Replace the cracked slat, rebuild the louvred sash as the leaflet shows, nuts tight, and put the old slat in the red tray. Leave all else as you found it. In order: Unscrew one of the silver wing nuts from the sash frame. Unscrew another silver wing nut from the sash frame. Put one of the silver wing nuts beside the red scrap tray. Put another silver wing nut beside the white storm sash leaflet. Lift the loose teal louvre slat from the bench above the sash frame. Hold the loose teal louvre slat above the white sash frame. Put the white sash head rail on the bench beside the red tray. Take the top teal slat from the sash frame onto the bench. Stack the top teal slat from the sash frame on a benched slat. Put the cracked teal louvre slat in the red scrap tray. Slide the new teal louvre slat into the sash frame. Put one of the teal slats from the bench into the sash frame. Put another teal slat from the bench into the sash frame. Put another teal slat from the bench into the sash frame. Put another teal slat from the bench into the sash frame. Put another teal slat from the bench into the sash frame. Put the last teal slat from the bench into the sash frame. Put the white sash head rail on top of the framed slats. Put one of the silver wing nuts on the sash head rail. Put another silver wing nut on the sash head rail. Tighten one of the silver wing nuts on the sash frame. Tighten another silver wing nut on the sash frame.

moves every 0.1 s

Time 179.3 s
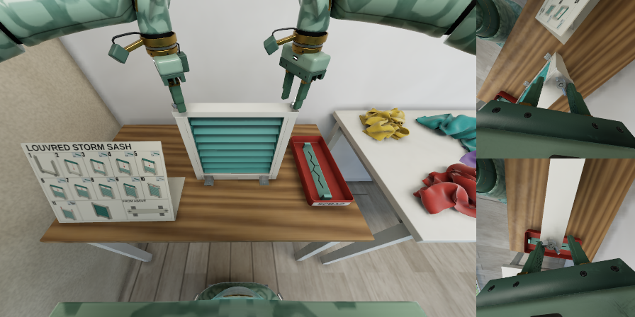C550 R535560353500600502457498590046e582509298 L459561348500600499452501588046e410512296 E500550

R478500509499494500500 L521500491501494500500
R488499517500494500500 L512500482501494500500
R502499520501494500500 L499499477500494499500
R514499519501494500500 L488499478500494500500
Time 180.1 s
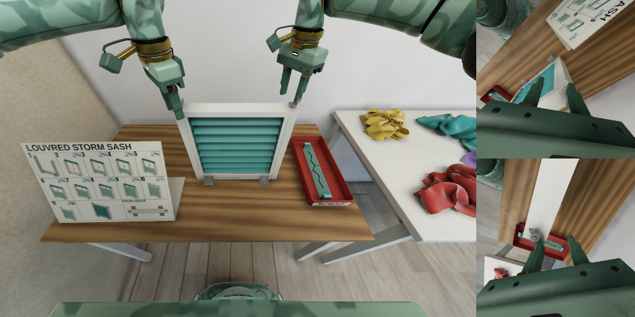C550 R539560361499600501442499581045e578510299 L456562340500600499437501578045e403512293 E500550

R499499476500493499500 L500500523500493501500
R487500475499493499500 L511500524500494501500
R478500482499494500500 L521500518501494500500
R475499490499495500500 L525500510501494500500
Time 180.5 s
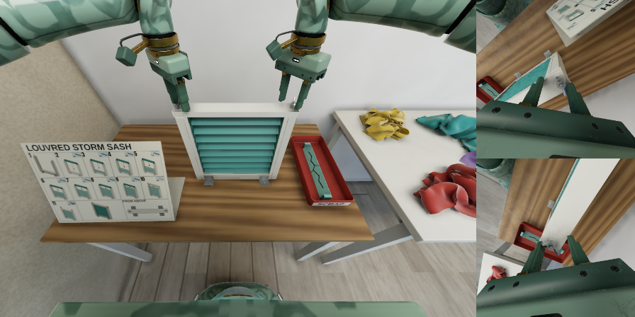C550 R535560352500600501434499575046e583508297 L459562349499600498430501571046e411512297 E500550

R483499496500497500500 L517500503
L506500500
hold
L501499499
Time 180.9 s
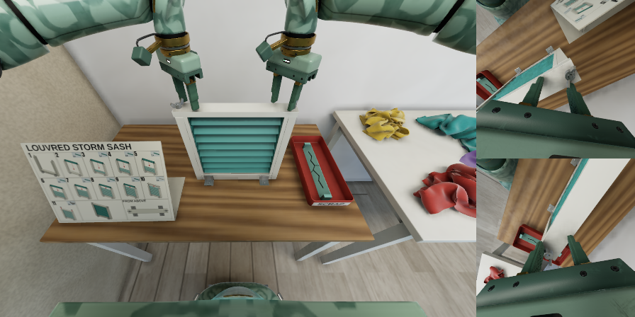C550 R530560351500600501432499573046e580508298 L464562351499600499428500569046e415512299 E500550

hold
hold
R508500500500499500500 L492500498500499500500
R516501500500498500500 L484501497
R520501500 L480501497500498500500
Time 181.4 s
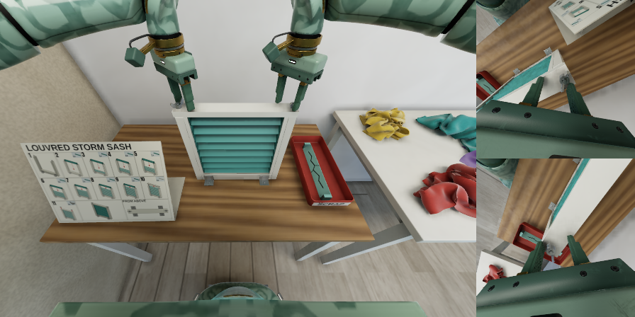C550 R535560351500600501431499572046e582508297 L459562350499600499427500568046e412513298 E500550

R518501500500499500460 L483501497500499500460
R511500500500499500460 L489500498500499500460
R504500500500499500460 L496500499500500500460
R500499500500500500483 L500500499500500500483
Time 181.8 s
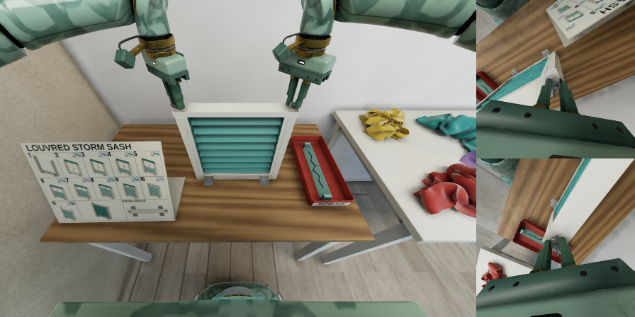C550 R538561351500600501430499571017e586508296 L456563350499600499426500568017e408513296 E500550

R500499500500503500500 L500500499500503500500
R500499500500520500500 L500500499500520500500
R500499500500538500500 L500500499500540500500
R500499500500547500500 L500499499500549500500
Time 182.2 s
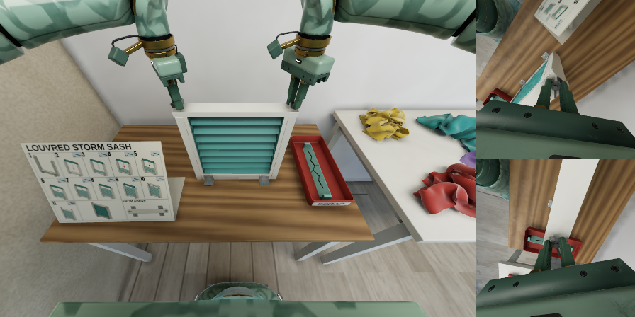C550 R539561352500600501460499592016e586509297 L456563350499600499457500590016e408512296 E500550

R500499499501549500500 L500499499500550500500
R500499500501550500500e503506501 L500499499500551500500
R500499500500550500500 L500499499500552500500
R500499500500550500500 L500499499500551500500
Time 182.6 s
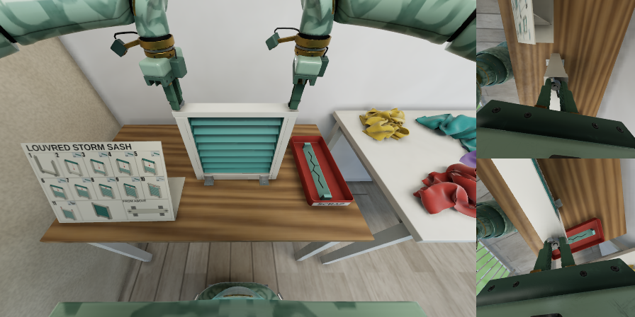C550 R539561352500600501530499596017e586511297 L456563350500600499528501596017e408510295 E500550

R500499500501547500500 L500499499500548500500
R500499500501531500500 L500499499500532501500
L500499499500514501500
L500499499500506500500
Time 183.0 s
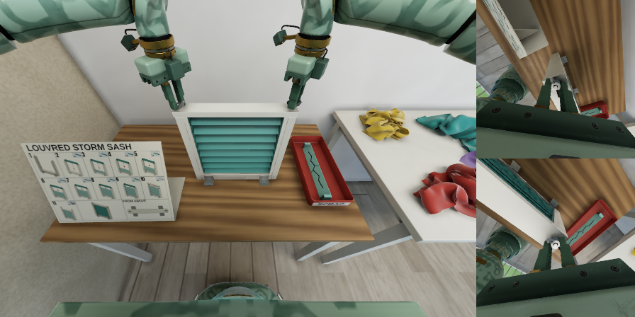C550 R539561352500600501559499581017e586512297 L456563350500600499558501581017e409510295 E500550

R500499500500504500500
hold
R500499500500504500533 L500499499500504500533
hold
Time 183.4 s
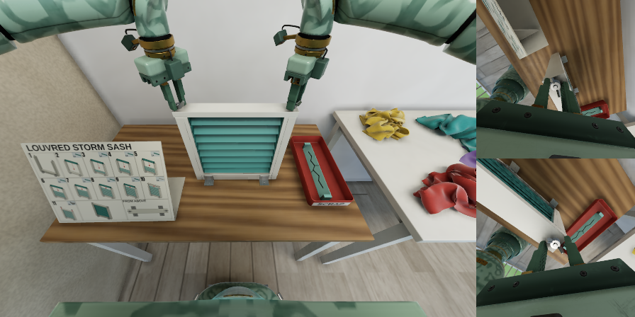C550 R539561352500600501560499580049e586512297 L456563350500600499559501580038e409509295 E500550

hold
hold
R500498499 L500498499
R499487499500498500500 L500488499500498500500
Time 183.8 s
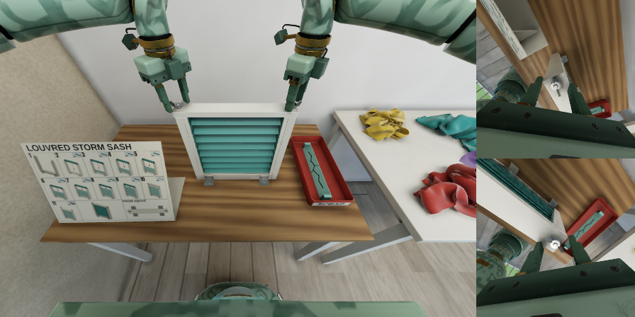C550 R539560352500600501561499579050e586511297 L456562350500600499561501579050e409509295 E500550

R501475498500496500500 L498476498500496500500
R510468491 L490468492
R521468483 L480468484
R531476475 L469476475
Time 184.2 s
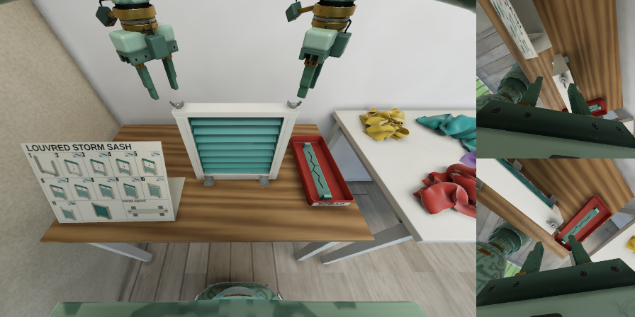C550 R544548347500600501559499581050e589505293 L450550345500600500558500581050e406503291 E500550

R538487471500500500500 L462486470
R541492469 L459491469
R540493470 L461492470
R533494475 L468494474
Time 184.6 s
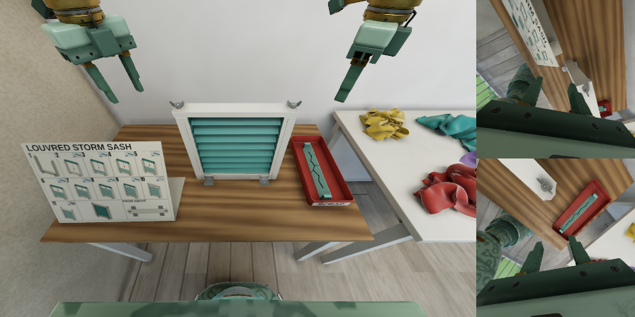C550 R561544335499600502559499581050e606503282 L434546333500600500558500581050e390502279 E500550

R523496482 L477496481
R512498490 L487498490
hold
R501500500
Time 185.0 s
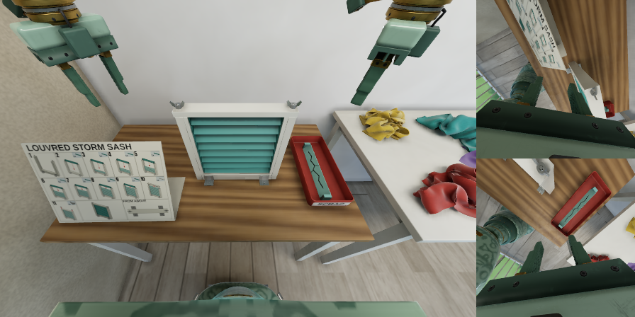C550 R565543331500600501559499581050e611504277 L429545329500600499558500581050e385502274 E500550

hold
hold
hold
hold
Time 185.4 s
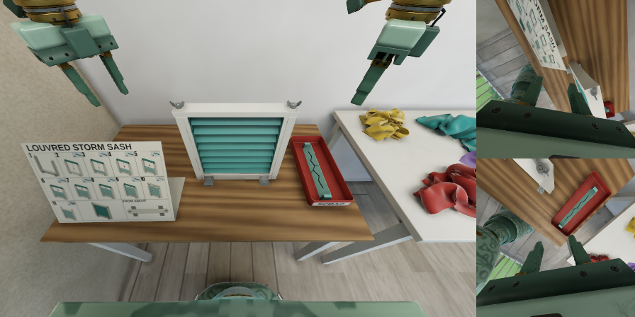C550 R565543332500600501559499581050e611504277 L429545329500600499558501581050e385502274 E500550

hold
hold
hold
hold
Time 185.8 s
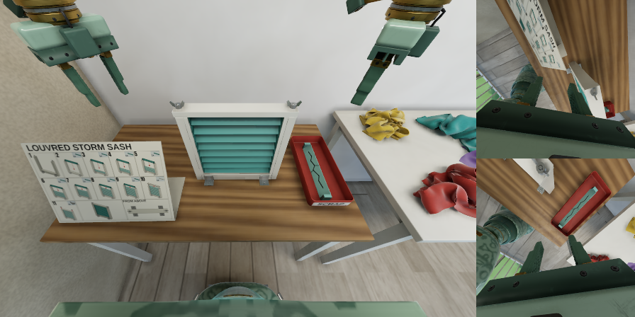C550 R565544332500600501559499581050e611504277 L429545329500600499558501581050e385502274 E500550

done
